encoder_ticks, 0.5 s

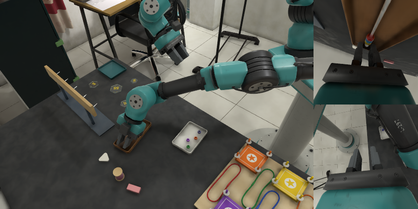R joints -5 46 75 24 82 61, 643 -135 228, -37 64 -67, 86 50 0, 26. L joints -17 90 29 -55 48 -92, 934 13 30, 53 21 -82, -63 75 -21, 18. Camera 898 520 736, -14 -67 -73, -95 30 -9
1994,2574,2896,2318,2979,2737,26,1860,3077,2380,1424,2596,1003,18

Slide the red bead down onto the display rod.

1994,2574,2896,2318,2979,2737,26,1844,3010,2431,1434,2616,998,31
